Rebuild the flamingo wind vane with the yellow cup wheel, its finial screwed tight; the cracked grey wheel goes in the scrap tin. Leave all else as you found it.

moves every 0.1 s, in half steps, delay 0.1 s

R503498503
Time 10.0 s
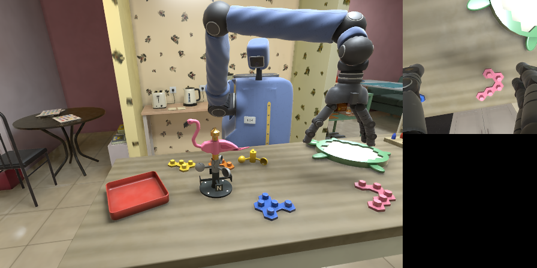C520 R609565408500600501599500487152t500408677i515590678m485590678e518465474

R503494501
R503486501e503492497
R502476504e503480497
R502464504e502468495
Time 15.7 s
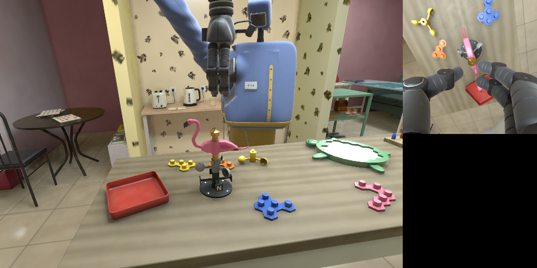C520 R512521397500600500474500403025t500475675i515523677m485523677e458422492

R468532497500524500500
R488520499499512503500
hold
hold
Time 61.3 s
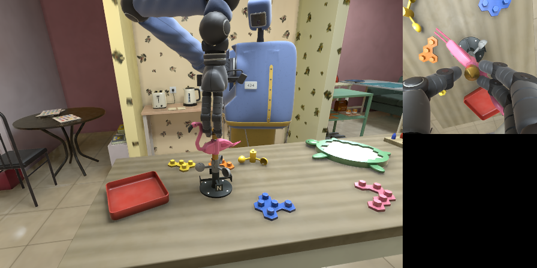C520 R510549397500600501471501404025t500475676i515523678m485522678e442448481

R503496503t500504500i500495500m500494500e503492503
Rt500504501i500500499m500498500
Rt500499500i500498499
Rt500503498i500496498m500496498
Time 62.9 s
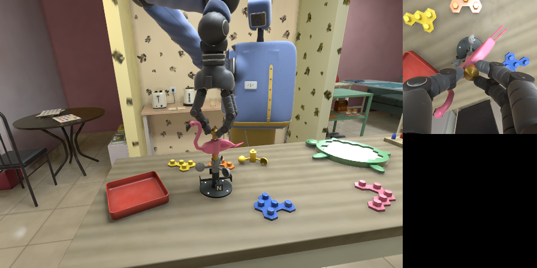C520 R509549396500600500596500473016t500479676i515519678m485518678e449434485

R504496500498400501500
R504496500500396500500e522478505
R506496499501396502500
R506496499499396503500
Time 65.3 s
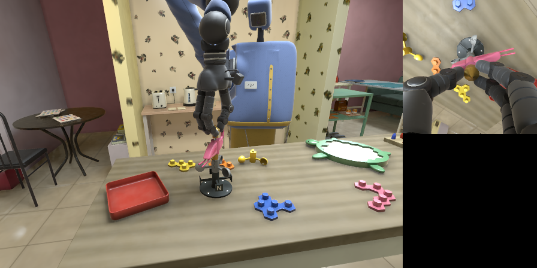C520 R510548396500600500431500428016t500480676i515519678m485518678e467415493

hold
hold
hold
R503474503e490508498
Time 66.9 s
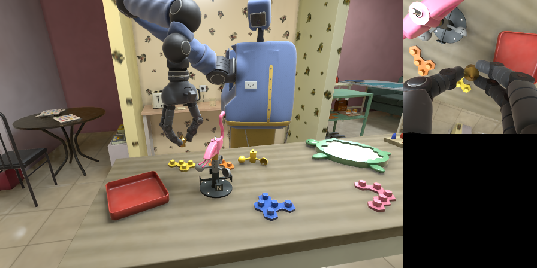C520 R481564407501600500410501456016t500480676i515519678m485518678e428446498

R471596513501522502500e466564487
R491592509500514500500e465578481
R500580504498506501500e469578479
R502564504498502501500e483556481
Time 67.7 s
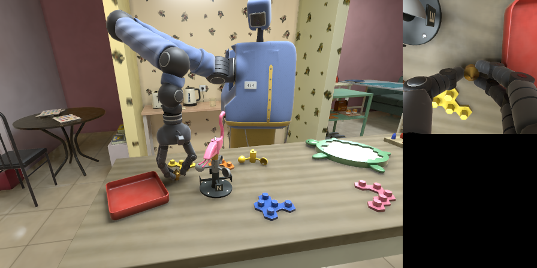C520 R477592409500600500406500467016t500480676i515519678m485518678e420464493

hold
hold
R502502504
R502504504e492522497
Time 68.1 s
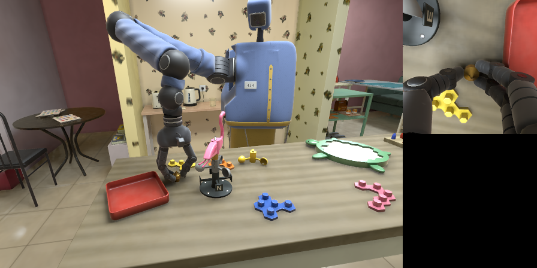C520 R477593408500600500406500466016t500479676i515519678m485518678e420465493

Re492524497
hold
hold
hold
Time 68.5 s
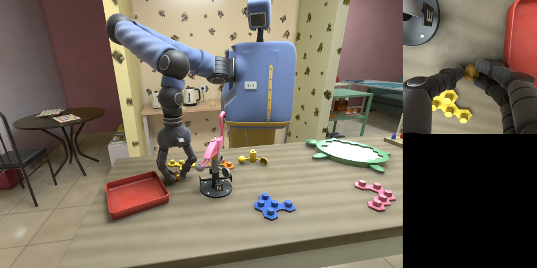C520 R477593408500600500406500466016t500480676i515518678m485518678e419467493

R503506501
R503508501t500505498i500494498m500496499
Rt500502500i500498500m500499500
R502508504500502500500t500499500i500501500m500501500
Rt500498500i500502500m500502500
R503506503500500500500t500497500i500504500m500504500
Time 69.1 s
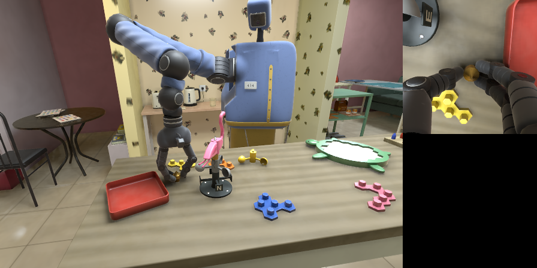C520 R477594409500600500406500467018t500478676i515519678m485519678e419468493

Rt500496500i500504500m500504500
R503496503t500495500i500506500m500507500
Rt500497500i500504500m500505500
hold
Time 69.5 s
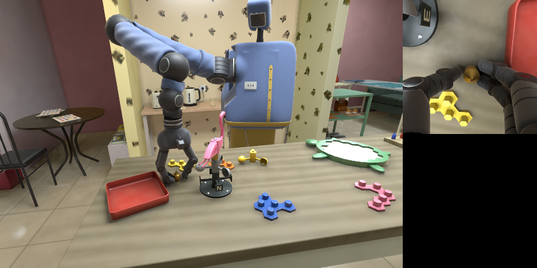C520 R477594408500600500406500467029t500473676i515525678m485524678e419468492

R503492501
R503472501
R503448503
R503420503500506500500
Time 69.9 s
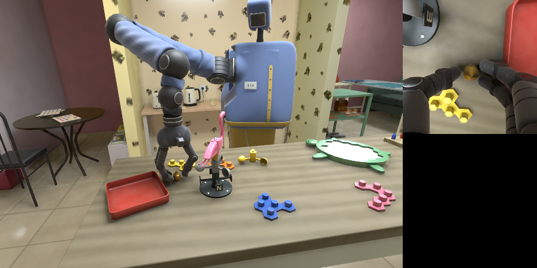C520 R477591408500600500406500467031t500473676i515526678m485526678e419467493

R506402504500516500500t500497500i500503500m500503500e507462516
R511390500500526500500e514454516
R516390497501532502500e518454510
R525392493503536501500e526452504
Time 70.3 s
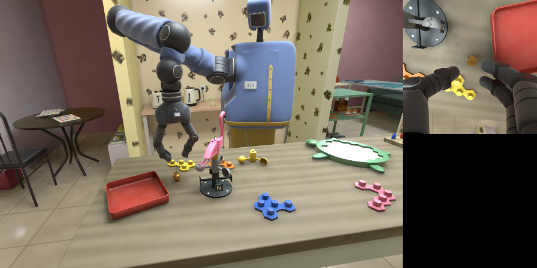C520 R478571409500600499402500480035t500470676i515528678m485529678e420459498

R535394486502538499500e544432500
R549404482500538500500e551432492
R563412480500538500500e557442481
R580432473500538500500e569444469
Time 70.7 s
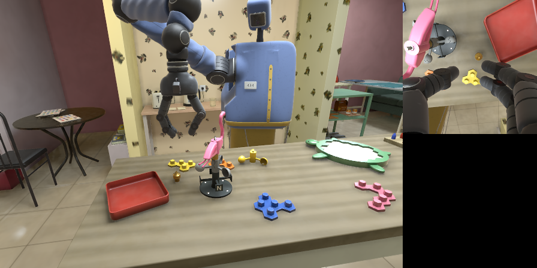C520 R486550405500600500400500507036t500470676i515529678m485529678e428445498

R591452468500538500500e576454459
R593472467500534500500e565476451
R583492471500528500500
R556514479500520500500
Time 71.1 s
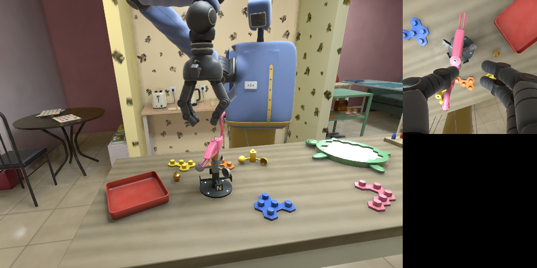C520 R504542398500600500406500533037t500470676i515529678m485529678e443436491

R533534490499514498500
R514544498499508498500
R506542504
R504526505
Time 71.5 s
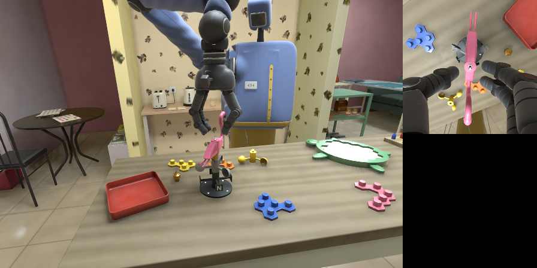C520 R510549396500600501409500542037t500470676i515529678m485529678e447439484

hold
hold
hold
R501516502
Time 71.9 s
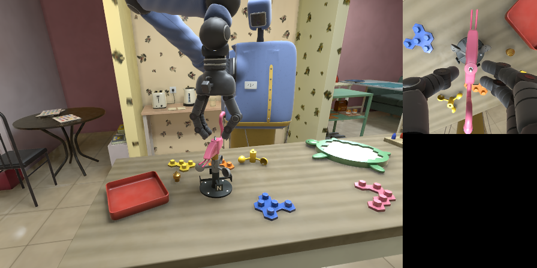C520 R510552396500600500409500541037t500470676i515529678m485529678e446441483

R500536500500498500500
R500544500e496522486
R503534501t500503500i500497500m500496500
R504516505i500496500m500495500
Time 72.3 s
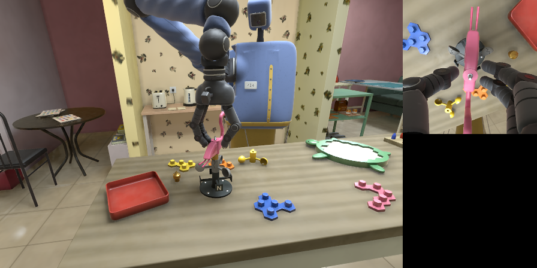C520 R509559396500600501409500541036t500470676i515529678m485529678e445444481

Rt500504500i500496500
R503496503t500503500i500496500m500495500
Rt500503500i500496500m500495500
Rt500503500i500496500m500495500
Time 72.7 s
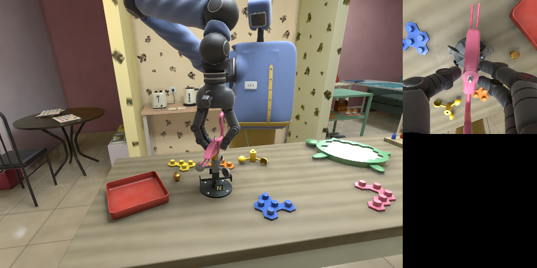C520 R510560396500600500409500541027t500474676i515524678m485523678e445445481

Rt500503500i500496500m500495500
Rt500503501i500496500m500495500
Rt500501500i500499500m500499500
R503494503t500504499i500497499m500497499
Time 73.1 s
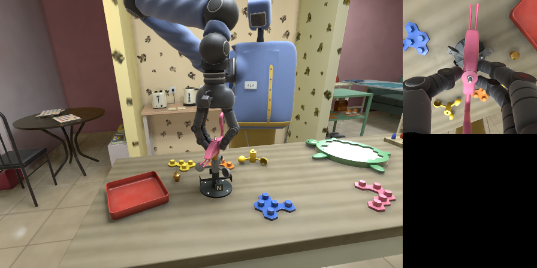C520 R509560396500600500409500541021t500476677i515521678m485519679e445445480

R503476503t500508497i500494498m500494497
R503454501t500508497m500493497
R503436503t500509497i500492498m500492498
R503432503
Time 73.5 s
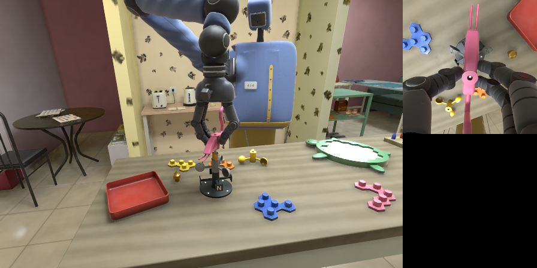C520 R509554396501600500409500541020t500478676i515521678m485519678e445443482

R503438497500502500500
R503450488500504500500m500492497
R502476466500508500500e528494481
R504500441501512502500
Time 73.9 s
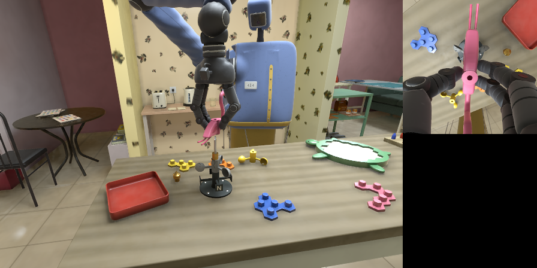C520 R510543394501600500409501542019t500477676i515520678m485518678e447438484

R504526421501518502500
R504544412498520501500
R503556411498522501500
R503560415498524501500
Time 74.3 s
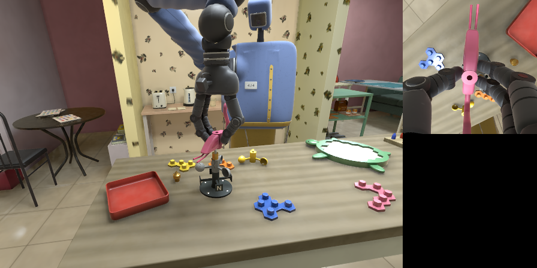C520 R510550377500600501416500554019t500477676i515520678m485518678e456441474

R503568424498524501500
R503576433496522502500e534560443
R502586446496522502500
R502594462496520502500
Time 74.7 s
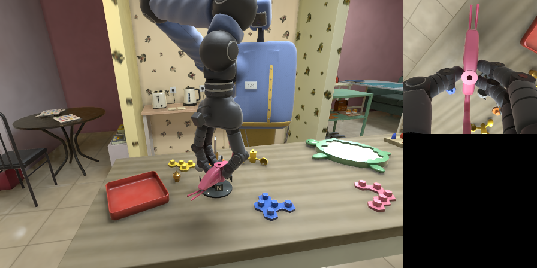C520 R510565361500600501426499567019t500477676i515520678m485518678e465453461

R503594481497512499500
R501586497497506499500
R502568504
R502550504
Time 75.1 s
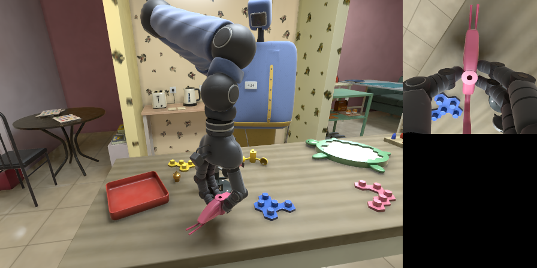C520 R510584357501600501431500573019t500477676i515520678m485518678e466465454

R503534503
R503526503
R503514503
hold
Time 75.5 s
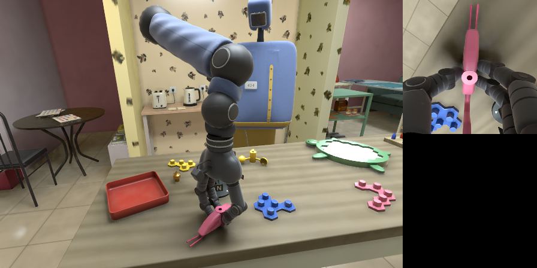C520 R510592357501600500432500573019t500477676i515520678m485518678e464470452

hold
hold
Rt500505499i500496499m500497499
Rt500501500i500499500m500499500
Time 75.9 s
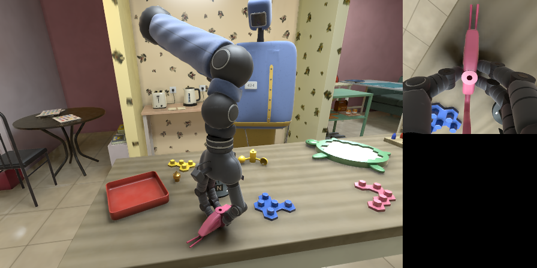C520 R510592357501600500431500573020t500477676i515520678m485518678e464471452

Rt500499500i500502500m500501500
Rt500497500i500503500m500503500
Rt500496500i500504500m500504500
R503494503t500493500i500507500m500509500
R503474503t500496500
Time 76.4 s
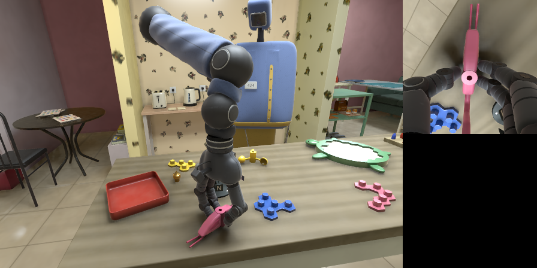C520 R510592357501600500431500573030t500472677i515525678m485523678e464471452

R503450503
R502424504e515462509
R503408507t500504500i500495500m500496500
R505396511t500503499i500497499m500497499
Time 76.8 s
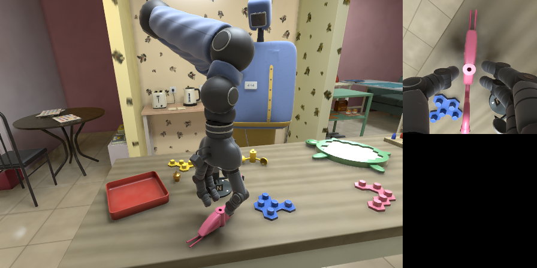C520 R510578357501600500431501573035t500471677i515528678m485528678e465462456

R504396518t500505499i500496499m500495499
R502398530t500501500i500499500m500499500
R502402543t500503500i500497500m500498500
R504412557t500500501i500500501m500500501
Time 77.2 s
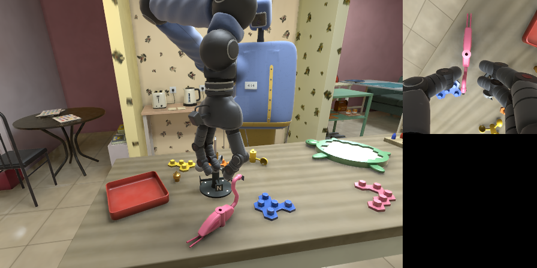C520 R510560361501600499431501573028t500474676i515525678m485525678e465454460

R505426574t500503499i500497499m500497499e475450546
R505446590t500500501i500500501m500499500e474440558
R505462599i500500501e466450561
R504480601t500499500i500501500e455474556
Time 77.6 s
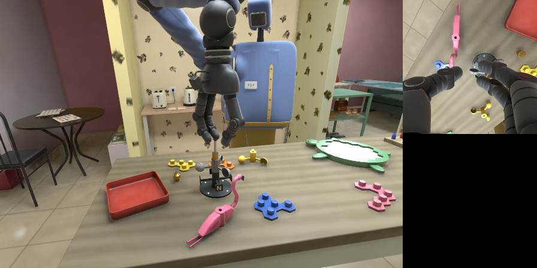C520 R510546377500600499431501573025t500476676i515523678m485523678e458441472

R504492595e451492546
R503510575e459504530
R504526553
R504548529
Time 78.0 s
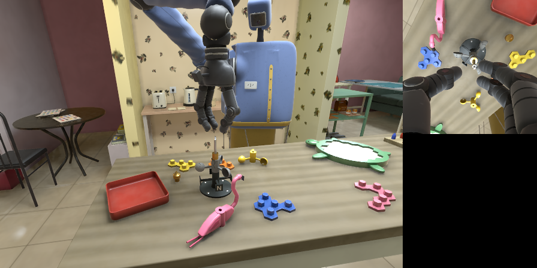C520 R511547396500600499431501573026t500475676i515524678m485523678e447438484

R505564511
R503572503
R503566501
R502552504e485542481
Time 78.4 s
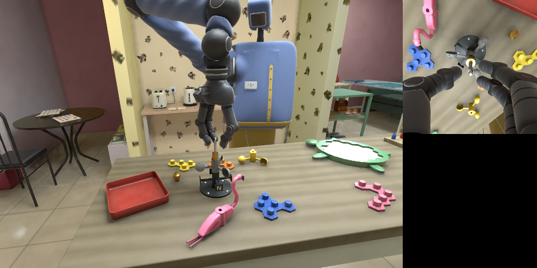C520 R511562397500600500431500573026t500475676i515524678m485523678e445445480

R502534505t500503500i500497500m500496500e487536486
R503516503t500504500i500496500
Ri500496500m500495500
Rt500504500i500496500m500495500
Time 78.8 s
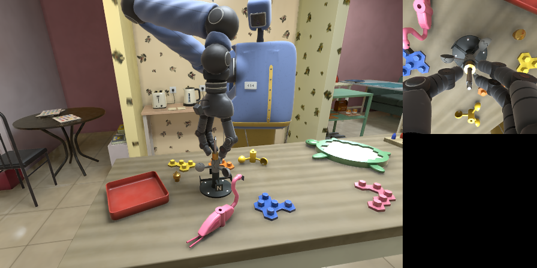C520 R511567397500600500432500573020t500478676i515521678m485520678e443449479

R503498503t500504500i500496500m500495500
Rt500504500i500496500m500495500
Rt500501500i500496500m500495500
Rt500498500i500501500m500495500
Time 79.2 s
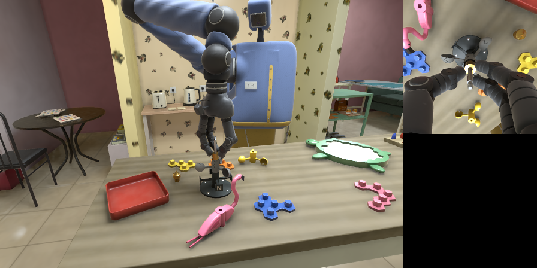C520 R511567397500600500431500573012t500481676i515518678m485515678e443450479

Rm500495500
Rt500499500m500495500
Rt500501500i500499500m500500499
R503492503t500504499i500496499m500499499
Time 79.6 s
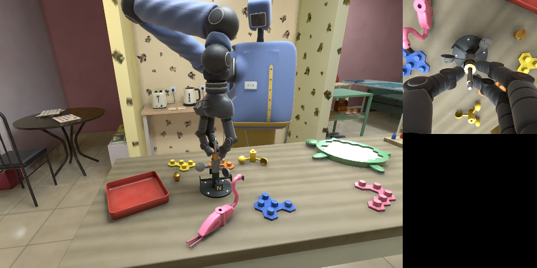C520 R511567397500600500431500573012t500480676i515519678m485509678e443450479

R503474503t500504500i500495500m500498500
R503454503t500499500i500499500m500501501
R503440503t500502499i500498499m500499500
R503434503t500504498i500497498m500499499
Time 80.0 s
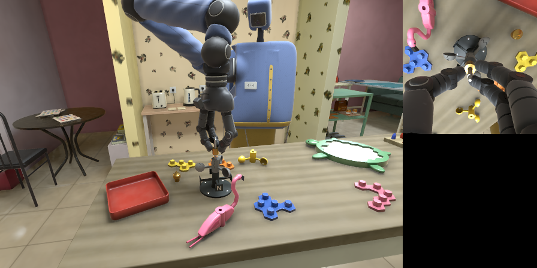C520 R511561397501600500431500573010t500480677i515517679m485509678e443448480

R503430501
R500434500t500504499i500496499m500498499e513470514
R498444495
R492462486
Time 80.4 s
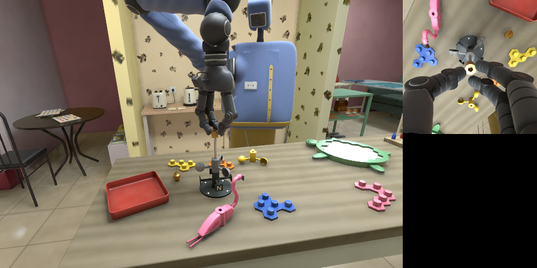C520 R510547397501600500431501573007t500482676i515518678m485507677e445441484

R478488466i500495498
R463516448
R456538437
R454550433
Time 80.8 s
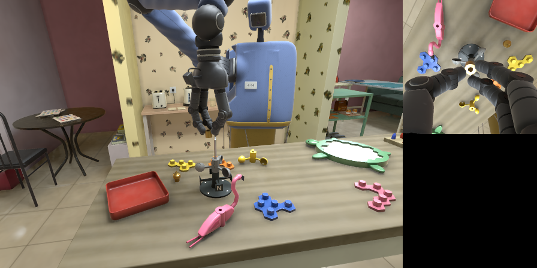C520 R505547388501600500431500573007t500482676i515517678m485507677e447441482

R455560435e514538458
R459562438
R463568448
R473574460
